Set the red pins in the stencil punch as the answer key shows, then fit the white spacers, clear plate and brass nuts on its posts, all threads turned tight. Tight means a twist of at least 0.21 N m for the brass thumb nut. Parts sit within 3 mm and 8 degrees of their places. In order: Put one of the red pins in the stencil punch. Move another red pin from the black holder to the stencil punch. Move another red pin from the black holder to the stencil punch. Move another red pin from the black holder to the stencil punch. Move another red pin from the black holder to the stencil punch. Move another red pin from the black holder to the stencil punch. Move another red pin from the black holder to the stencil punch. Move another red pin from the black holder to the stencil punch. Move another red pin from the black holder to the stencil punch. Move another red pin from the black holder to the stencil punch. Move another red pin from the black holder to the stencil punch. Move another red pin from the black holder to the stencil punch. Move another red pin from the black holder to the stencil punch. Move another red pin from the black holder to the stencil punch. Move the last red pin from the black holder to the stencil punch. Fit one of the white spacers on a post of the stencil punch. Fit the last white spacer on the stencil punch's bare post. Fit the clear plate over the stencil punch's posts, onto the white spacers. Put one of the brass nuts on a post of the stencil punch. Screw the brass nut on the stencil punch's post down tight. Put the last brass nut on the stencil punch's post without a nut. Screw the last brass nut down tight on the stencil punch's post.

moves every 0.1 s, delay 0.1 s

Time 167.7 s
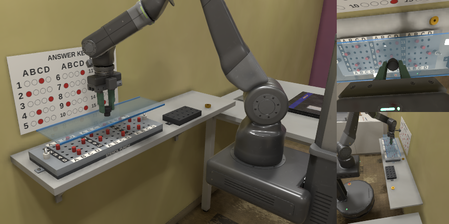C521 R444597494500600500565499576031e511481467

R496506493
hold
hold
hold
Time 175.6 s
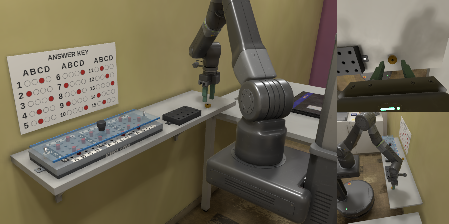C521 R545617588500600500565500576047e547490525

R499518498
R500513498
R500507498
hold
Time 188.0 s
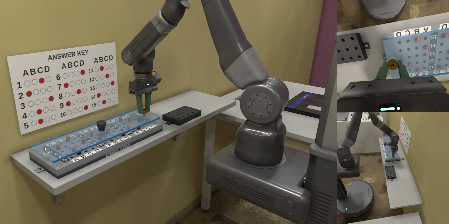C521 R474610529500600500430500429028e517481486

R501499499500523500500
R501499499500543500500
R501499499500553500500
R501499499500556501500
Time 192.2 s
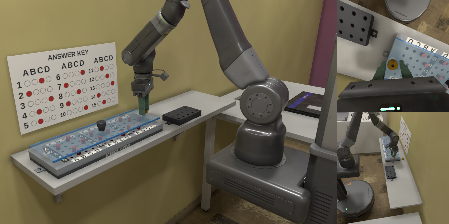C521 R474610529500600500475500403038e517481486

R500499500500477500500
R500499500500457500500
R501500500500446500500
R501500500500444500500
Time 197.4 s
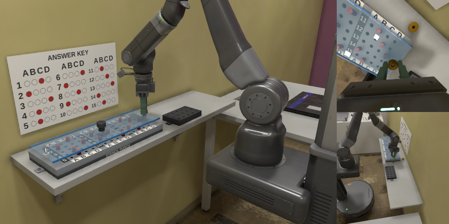C521 R474610529500600500511500599029e517481487

R502499499500556500500
R502499499500556500500
R502499499500556500500
R501499499500556500500
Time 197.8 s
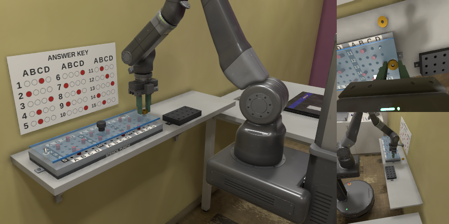C521 R474611530500600500581500559029e517481487

R501499499500556500500
R501499499500556500500
R501499499500556500500
R501499499500556500500
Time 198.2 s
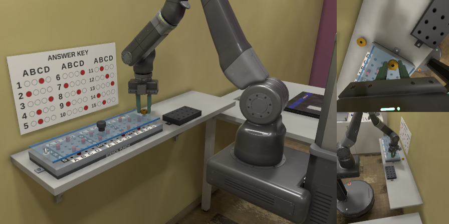C521 R474611530500600500598500481029e517481487

R501499499500556500500
R501499499500556500500
R501499499500556500500
R501499499500556500500
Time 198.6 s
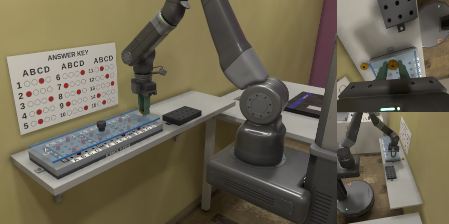C521 R474611530500600500553500415029e517481487

R501499499500556500500
R501499499500552500500
R501499499500533500500
R501499499500513500500
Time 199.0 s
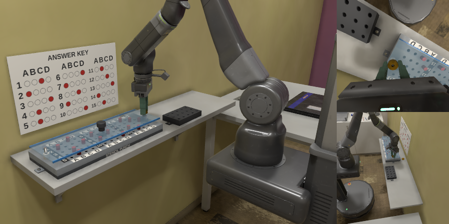C521 R474611529500600500480500402029e517481487

hold
hold
R501499499500500500510
R501499499500500500509
hold
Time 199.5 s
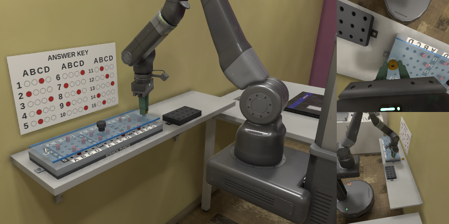C521 R474611529500600500475500403029e516481487

hold
R500500500500496500500
R500500500500477500500
R501499500500456500500
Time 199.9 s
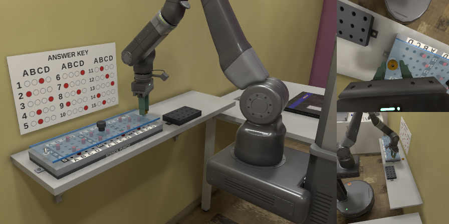C521 R474611529500600500477500403038e516481487

R501499500500446500500
R501499500500444500500
R501500499500444500500
R501500499500444500500
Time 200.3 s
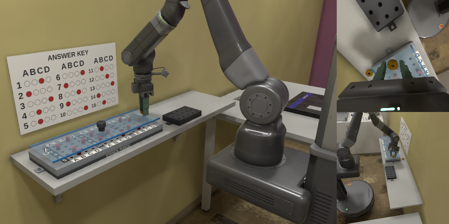C521 R474611529500600500546500411038e516481487

R501499500500444500500
R501499500500444500500
R501499500500444500500
R501499499500444500500
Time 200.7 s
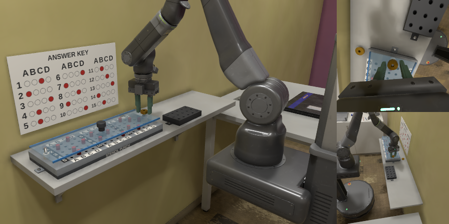C521 R474611529500600500597500474038e516481486

R500499499500444500500
R500500499500444500500
R501500500500445500500
R501499500500445500500
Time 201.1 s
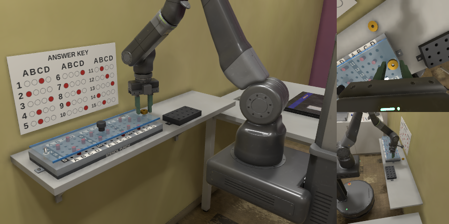C521 R474611529500600500585500553038e516481486

R501499500500444500500
R501499499500444500500
R501499499500444500500
R501499500500444500500
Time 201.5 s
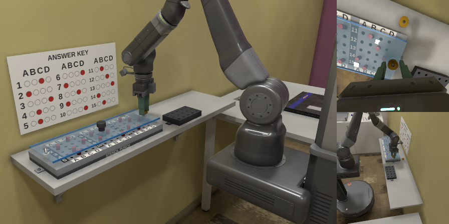C521 R474611529500600500519500598038e517481487

R501500500500444500500
R501500500501444500500
R501499499501444500500
R501499499500444500500
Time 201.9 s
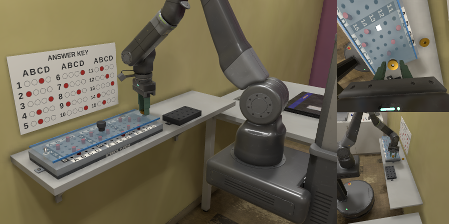C521 R474611530500600500441500581038e516481487

R501499500500444500500
R501499500500444500500
R501499499500444500500
R501500499500444500500
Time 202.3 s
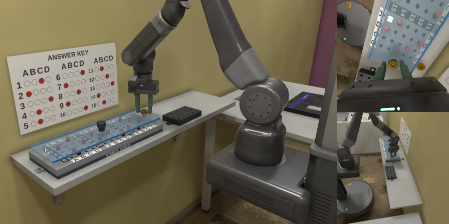C521 R474611529500600500401500511038e517481487

R500500500500444500500
R501499500500448500500
R501499499500467501500
hold
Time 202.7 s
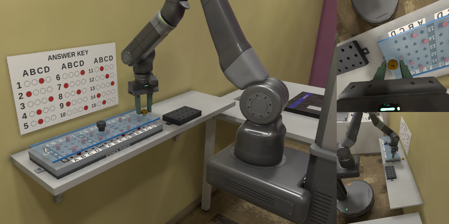C521 R474611529500600500423500436038e516481487

R501499500500498500500
R501499500500500500478
hold
hold
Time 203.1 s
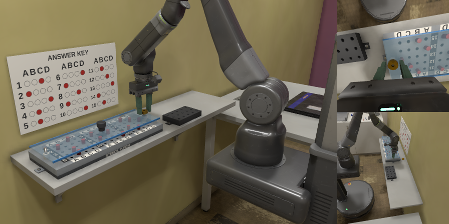C521 R474611529500600500430500428038e517481487

hold
R501499500500504500500
R501500500500523500500
R501500500500544500500
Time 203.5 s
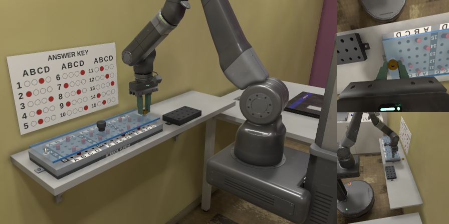C521 R474611529500600500429500430027e517481487

R501500500500554500500
R501500500500555500500
R501500500500556500500
R501500500500556500500
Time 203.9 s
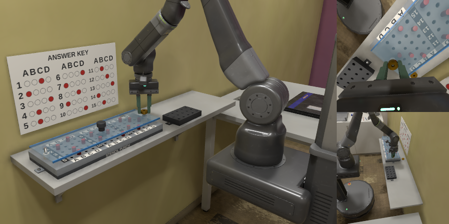C521 R474611529500600500400500493027e517481487

R501500500500556500500
R501500500500556500500
R501500500500556500500
R502500500500556500500
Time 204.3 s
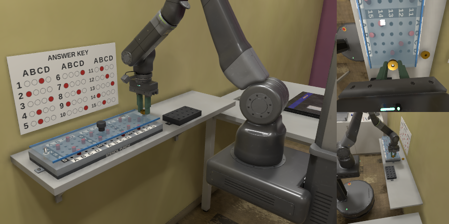C521 R474611529500600500427500569027e516481487

R502500500500556500500
R502500499500556500500
R502500499500556500500
R502500499500556500500
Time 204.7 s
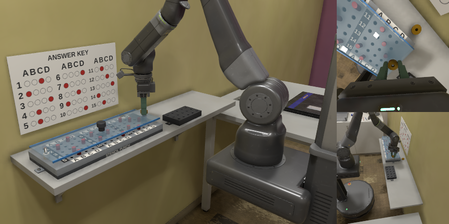C521 R474611529500600501501499600027e516481487

R502500499500556500500
R502500499500556501500
R502500499500556501500
R502500499500556500500
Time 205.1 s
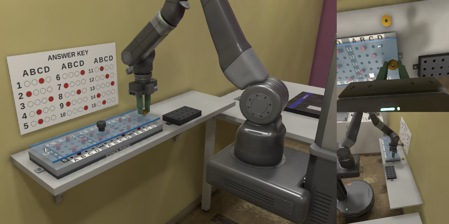C521 R474611530500600501574500567027e516481487

R501500499499556500500
R501500499499556501500
R501500499500556501500
R501500499500556500500
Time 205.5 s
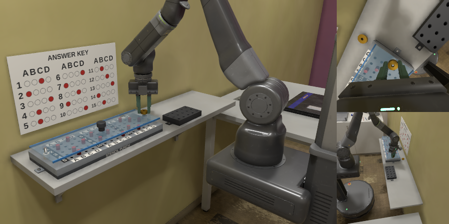C521 R474611530500600500600500492027e516481487

R501500499500556501500
R501500499500556501500
R501500499500556500500
R501500499500556500500
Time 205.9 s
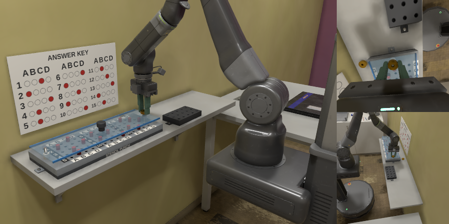C521 R474611530500600500562500421027e516481487

R501500499500556500500
R501499499500552500500
R501499499500533500500
R501499499500513500500
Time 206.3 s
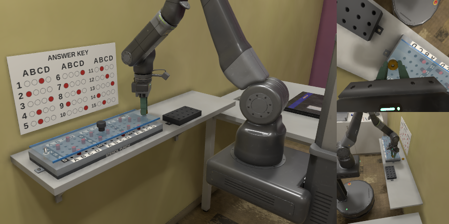C521 R474611529500600500486500401027e516481487

hold
hold
R501499499500500500511
hold
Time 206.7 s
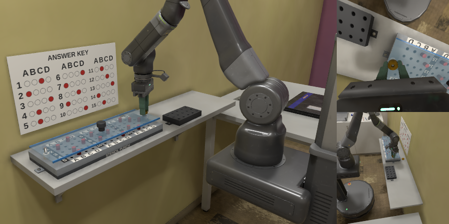C521 R474611529500600500475500403027e516481487

hold
R500499500
R500500500500496500500
R501500500500477500500
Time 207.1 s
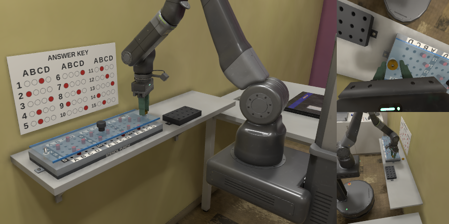C521 R474611529500600500475500403038e516481487

R501500500500456500500
R501499500500446501500
R500499499500444501500
R501499499500444500500
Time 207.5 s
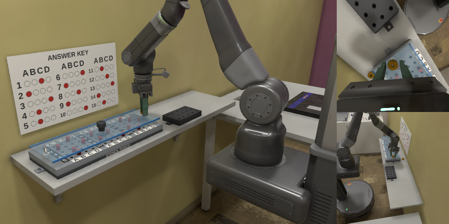C521 R474611529500600500537500407038e516481487

R501499500501444500500
R501500500500444500500
R501499499500444500500
R501499500500444500500
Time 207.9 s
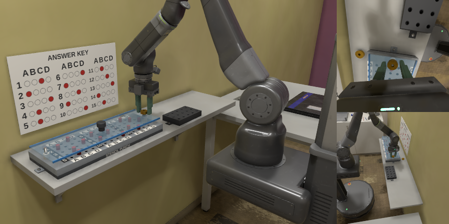C521 R474611529500600500593500464038e516481487

R501499500500444500500
R501500499500445500500
R500500499500445500500
R501499499500444500500
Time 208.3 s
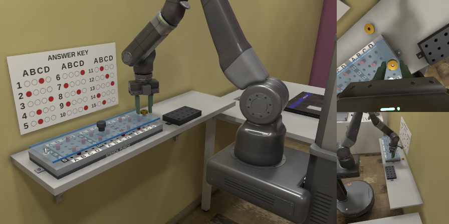C521 R474611529500600500590500544038e516481487

R501499500500444500500
R501499500500444500500
R501500500500444500500
R501500499500444500500
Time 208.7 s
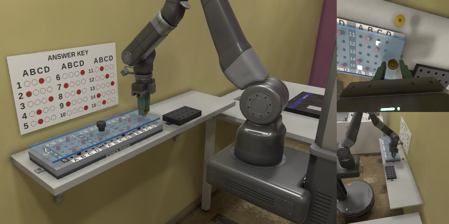C521 R474611529500600500529500596038e516481487

R501499499500444500500
R501499499500444500500
R501499500501444500500
R501499500500444500500
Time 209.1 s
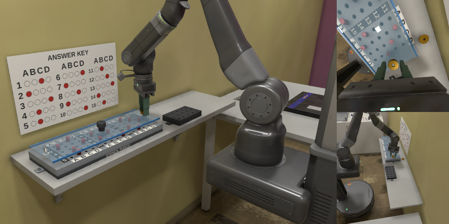C521 R474611529500600500450500586038e516481487

R500499500500444500500
R500500500500444501500
R501500499500444501500
R502499499500444500500
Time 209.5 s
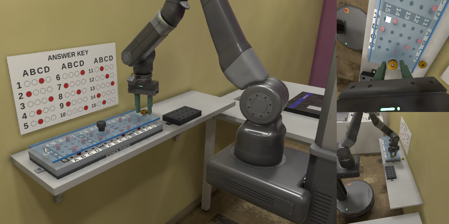C521 R474611529500600500402500521038e516482487

R501499500500444500500
R500499500500444500500
R501499500500448500500
R501499499500467500500
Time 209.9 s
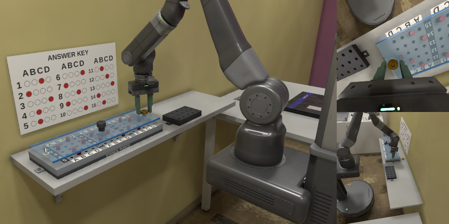C521 R474611529500600500418500443038e516482487

hold
hold
R501500500500500500478
hold
hold
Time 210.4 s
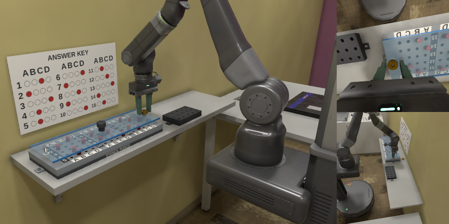C521 R474611529500600500430500428038e516482487

hold
R501499499500504501500
R501499499501521501500
R501499499500539500500
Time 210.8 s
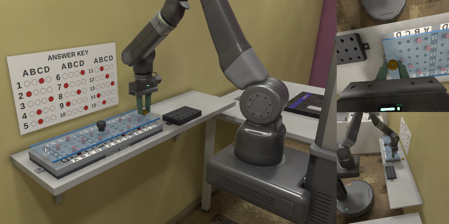C521 R474611529500600500429500430028e516481487

R501499500500548500500
R501499500500551500500
R501499500500551500500
R501499500500551500500
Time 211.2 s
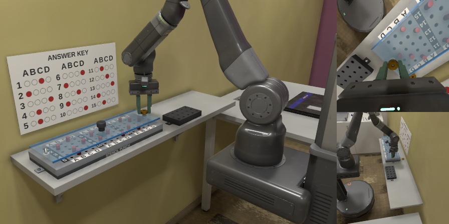C521 R474611529500600500401500487028e516481487

R501499500500551500500
R501499500500550500500
R501499499500550500500
R501499499500551500500
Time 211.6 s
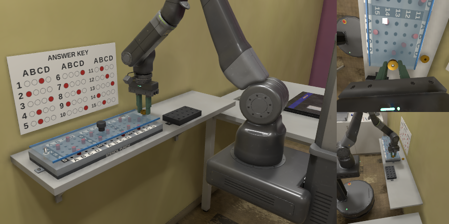C521 R474611529500600500418500557028e516481487

R501499499500551500500
R501499500500551500500
R502499499500551500500
R502499499500550500500
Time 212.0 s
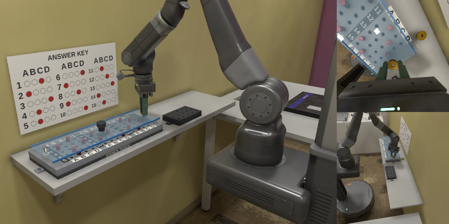C521 R474611529500600500479500598028e516482487

R502499499500550500500
R502499499500551500500
R501499499500551500500
R501499499500549500500
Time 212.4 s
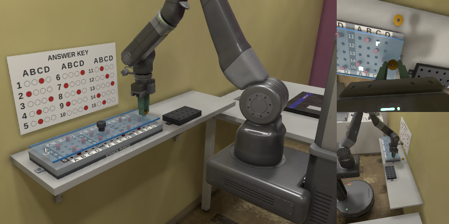C521 R474611530500600500551500586028e516482487

R501499499500540500500
R501499499500530500500
R501499499500525500500
R501499499500524500500
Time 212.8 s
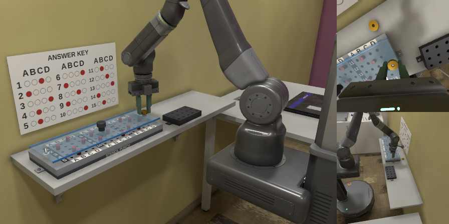C521 R474611530500600500590500543028e516482487

R501499499500523500500
R501499499500523500500
R501499500500524500500
R501499500500522500500
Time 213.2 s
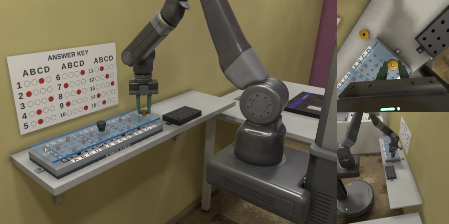C521 R474611529500600500600500510027e516482487

R501499500501514500500
R501499500501506500500
hold
hold
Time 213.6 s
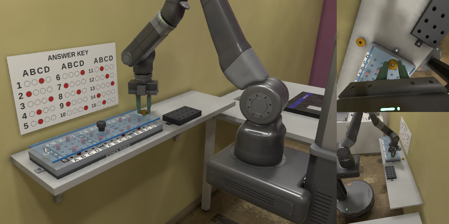C521 R474611529500600500599500490027e516482487

R501499500500509500500
R501499500500516500500
R501499500500513500500
hold
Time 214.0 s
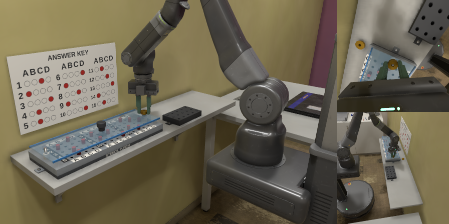C521 R474611529500600500598500479027e516482487

hold
R501499500500502500517
hold
hold
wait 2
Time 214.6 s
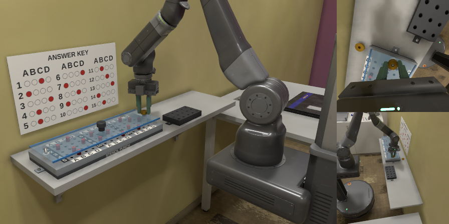C521 R474611529500600500597500475033e516482487

hold
R501498499
R501491499
R500484500500498500500
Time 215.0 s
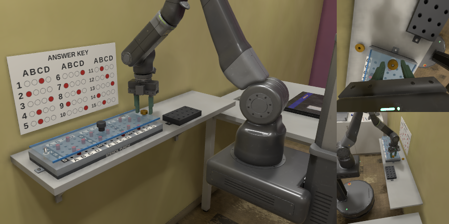C521 R474611529500600500597500474044e516481487

R498479503501492500500
R494478505503487500500
R490482508504484500500
R486486511504482500503
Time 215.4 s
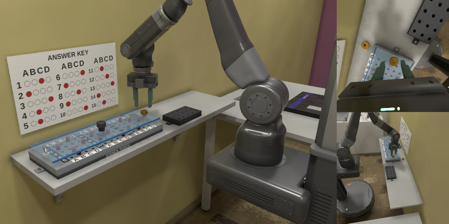C521 R473603531500600502599500484044e520479484

R485491513503481500500
R484494514503481500500
R483497514504481501500
R483499513504481501500
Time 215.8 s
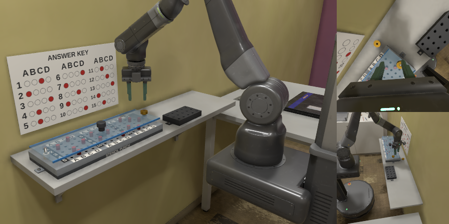C521 R466599536499600507599500511047e518480485

R483503513504482501500
R484507513504482502500
R486512511503481502500
R487514509503481502500
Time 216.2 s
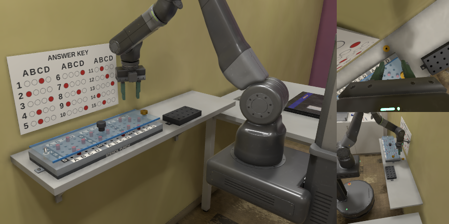C521 R459601542495599512592500538047e514483487

R489517508503481502500
R491518507503482503500
R492519506503482503500
R493519504503483502500
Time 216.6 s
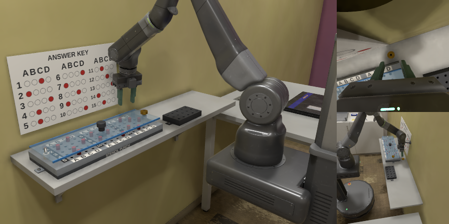C521 R454608546489598514578500562047e510487491

R494518504502488502500
R496516503501493502500
R498509502
R500502500
